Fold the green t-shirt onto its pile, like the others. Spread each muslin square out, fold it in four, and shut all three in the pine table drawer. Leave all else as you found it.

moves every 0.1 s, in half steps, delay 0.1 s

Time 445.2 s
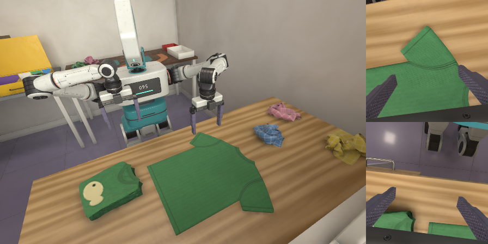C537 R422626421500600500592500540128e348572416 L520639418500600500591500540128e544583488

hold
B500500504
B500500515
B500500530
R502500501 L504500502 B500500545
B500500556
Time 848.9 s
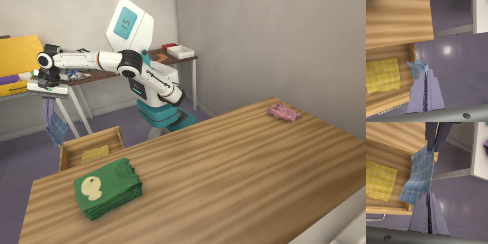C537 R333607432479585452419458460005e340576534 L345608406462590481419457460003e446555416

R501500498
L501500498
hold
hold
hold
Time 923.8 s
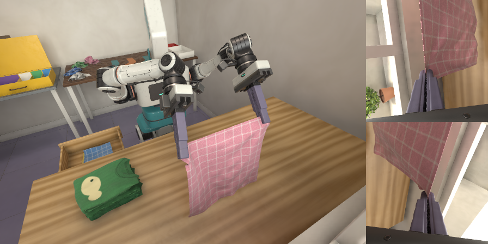C537 R493588326507563423537427443002e424567410 L556588356518569430467572561002e554568473

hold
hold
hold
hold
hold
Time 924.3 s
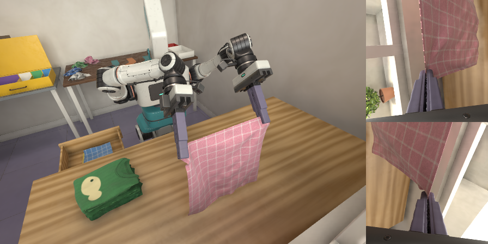C537 R493588326507563423537427443002e424567411 L556588356518569430467572561002e554568473

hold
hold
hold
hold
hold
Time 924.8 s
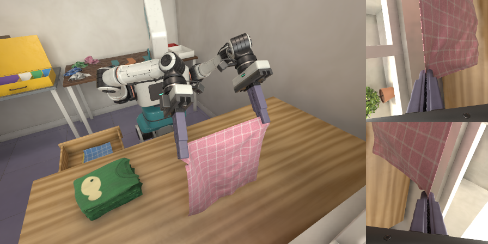C537 R493588326507563423537427443002e424567411 L556588356518569430467572561002e554568473

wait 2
R498516504502500501500 L498516504
R495534509 L495534509502500501500
R493542514504500502500 L495542515504500502500
R490542520 L492542521
R486540531506500501500 L487540529504500502500
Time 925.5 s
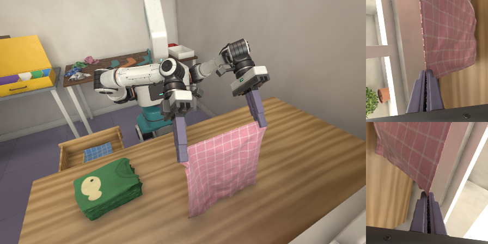C537 R492594327507564424537428442002e421568409 L555593358518570430466571562002e557569475

R483538538506500501500 L485538539506500501500
R479538546506500501500 L480538548508500502500e521490529
R476542551508502502500 L476540551508500502500
R476544553510502503500 L476542551510500503500
R478548552510500503500 L478548552511500501500
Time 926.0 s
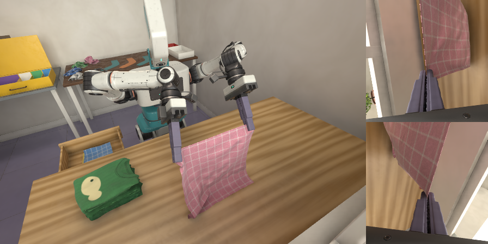C537 R487605338506568427538431439002e411567408 L550604369517573433466568565002e564568483

R478550552510500503500 L478552552511500501500
R477552554511502501500 L477554554510500503500
R475554554513502502500 L477556554512500504500
R475556554512500504500 L476556555513500502500
R476558555510500503500 L475558554513500502500
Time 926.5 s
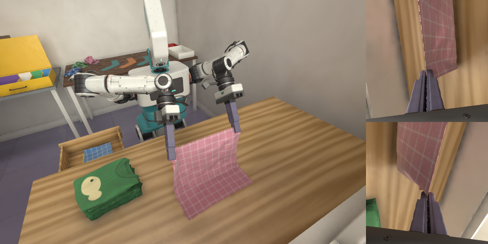C537 R481619353505574433539437433002e403569406 L544618383516579440464561571002e570569489

R476560555511502501500 L477560554511500501500e509500513
R477558554513502502500 L478560552511500501500
R476558553513500502500 L478558552513500502500
R476558551512500504500 L478560552513500502500
R479556550510500503500e492508498 L477558549511500501500
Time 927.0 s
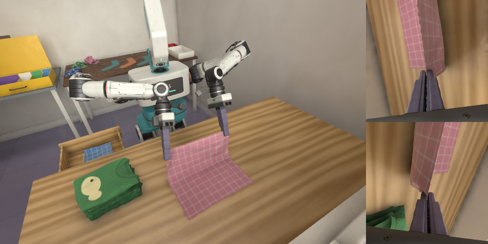C537 R475635368503580440539444427002e398572405 L538634398515584448464553577002e572570493

R479554550511500501500 L480556548511498501500
R478552547513500502500 L481554546513498502500
R480550544513502502500 L481552542513500502500e499502493
R483548543511502501500 L482548540511500501500
R484544541510500503500 L483544538509500500500
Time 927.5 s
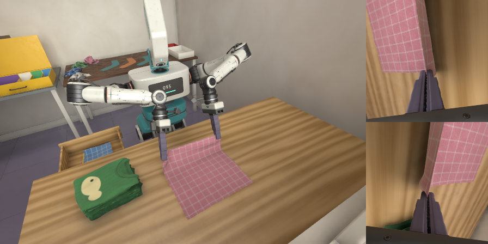C537 R469650381502586449540452422002e395576403 L532650411515589457463545581002e573572492

R483538538510500503500 L484542537509500500500
R484534537509500500500 L486538533509500500500
R485528535507500499500 L486532531509500500500
R486524531506500501500 L487526529508498502500
R488520528505500503500 L491524527506498501500
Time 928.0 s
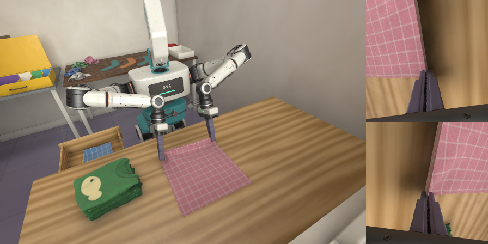C537 R464660391501589455540459418002e394579402 L528660420515592465463538584002e573574489

R494512517504500502500 L494514517
L497504505
hold
R500502500502500501500
hold
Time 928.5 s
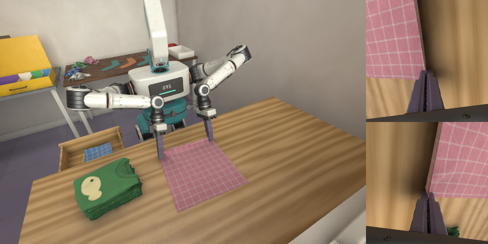C537 R463662395500590457540461417002e394580401 L527664424515593467462536585002e573575489

hold
R497498505505500503512 L498498504502500501512
R495494509510500503524 L495494509504500502524
R494492512513500502500 L493490514505500503500
R493490519511500501530e486490506 L491488518509502505530
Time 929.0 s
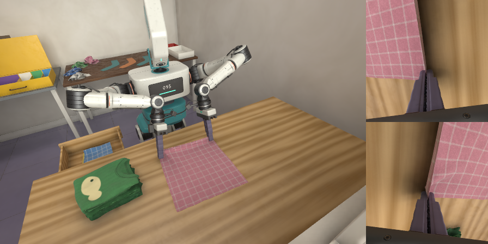C537 R463662396499592461541465416002e394580402 L526663425514594468462535586002e573574489

R491488522513500502500 L491490522511500505500
R489488526515502501505 L491490527512500506504
R489486526515502501500 L489488526513500505500e497490505
R488482523513500502504 L488482523513500505504
R493470514513500502500 L493468514512500504500
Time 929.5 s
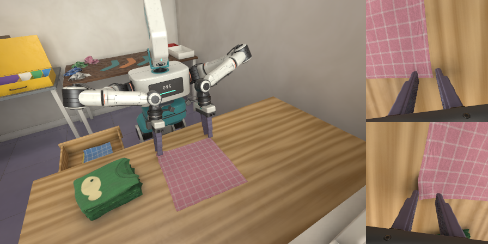C537 R460659403498596473541476412035e390579403 L524660431510597478461524589036e573573491

R497458505512500499500 L497456505509500505500
R505456494508500497500 L504454493505500503500
R513460484505500498504 L510458480504500502504
R518464473506500496500 L514462467505500503500
R520466465508500497500 L518466460505500503500
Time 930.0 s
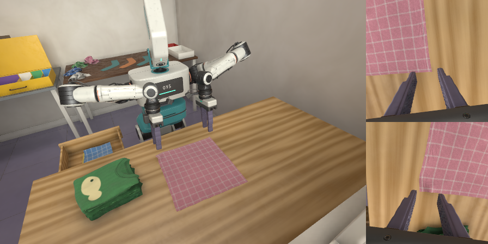C537 R460648403499598481541483410043e387577404 L524649431507599485460517590044e573571493

R522480457508500497500 L520480452506500501500
R524494452508500497500 L524494447506500501500e484504470
R521500446508500497500 L525502446505500503500
R518500446508500497500 L525500446505500503500
R515500452506500496500e516506495 L523500451504500502500
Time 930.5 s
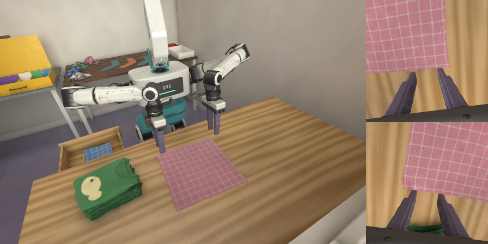C537 R466644391501599490540490409043e390579403 L529644418504600491460510591044e569572486

R512500459504500497500 L516500459502500501500
R507498477 L509500478
R502500492500500500500 L504500493500500500500
hold
L500500500
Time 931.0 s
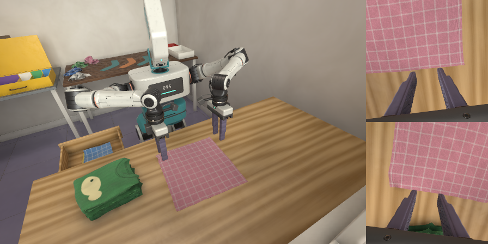C537 R469644382503600494540493409043e393581401 L533644409502600494460507591044e567575480

hold
hold
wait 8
R505508491502500501500 L503508490
R507518481502502501500 L508516479502502501500
R509528473504504502500 L512524468505504503500
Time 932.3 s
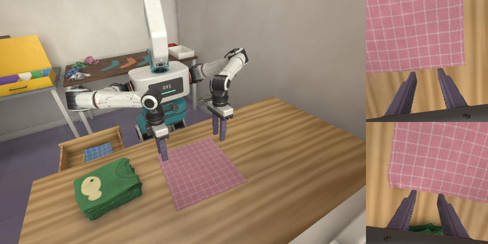C537 R469645381502600494540494409043e394581401 L534645408502600494460507591044e567576479

R510532467505504503500 L514528463505504503500
R512534463505502503500 L515532461504502500500
R513532466504502502500 L515532461504502500500
R510526471504504502500 L513526466504504502500
R507520477 L511518474
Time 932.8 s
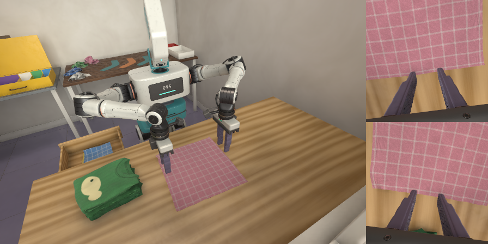C537 R472653372500600499537499407043e401586398 L537653398500600499462501593044e562583470

R504510488 L505510487
L502504496500500500500
R500500500
hold
R500502500
R502512501 L500510500
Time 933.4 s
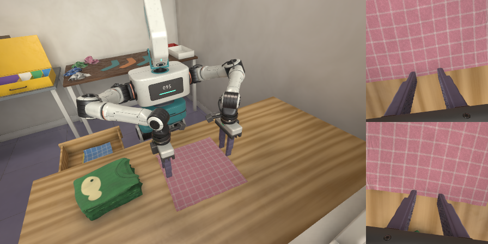C537 R473655370500600500537500407043e403588398 L539655395500600500463500593044e560585467

R501522503 L500522500
R499528502 L500530500
R499528502 L498530499
R499526502 L498526499
R500522500 L500522500
